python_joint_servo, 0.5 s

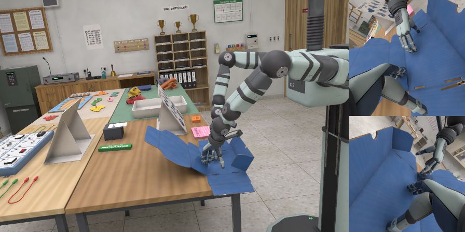R joints 105 14 21 96 -13 3 -74, 487 -57 793, 2 3 -100, 44 90 4, 81, tips 13 -11 102, 18 89 104, 4 90 105, -11 90 102. L joints 109 17 26 86 3 -16 -74, 534 113 830, -6 13 -99, -42 89 15, 81, tips 13 10 103, 18 -89 104, 3 -90 106, -10 -89 103. Torso joints 739. Base. Camera 748 1165 1355, -6 -96 -27, -99 9 -10
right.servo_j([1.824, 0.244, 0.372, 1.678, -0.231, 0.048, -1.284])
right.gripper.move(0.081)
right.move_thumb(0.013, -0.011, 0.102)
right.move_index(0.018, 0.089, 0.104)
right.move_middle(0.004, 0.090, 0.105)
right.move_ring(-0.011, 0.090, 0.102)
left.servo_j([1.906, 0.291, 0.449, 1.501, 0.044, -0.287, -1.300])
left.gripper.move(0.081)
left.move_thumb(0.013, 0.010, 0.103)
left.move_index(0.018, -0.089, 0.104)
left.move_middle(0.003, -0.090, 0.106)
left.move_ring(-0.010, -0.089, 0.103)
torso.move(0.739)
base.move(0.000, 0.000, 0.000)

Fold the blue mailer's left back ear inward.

right.servo_j([1.787, 0.250, 0.367, 1.659, -0.245, 0.054, -1.298])
right.gripper.move(0.073)
right.move_thumb(0.015, -0.005, 0.103)
right.move_middle(0.003, 0.084, 0.106)
left.servo_j([2.063, 0.405, 0.425, 1.826, 0.011, -0.194, -1.416])
left.move_thumb(0.012, 0.010, 0.103)
left.move_index(0.018, -0.090, 0.104)
left.move_ring(-0.011, -0.090, 0.102)
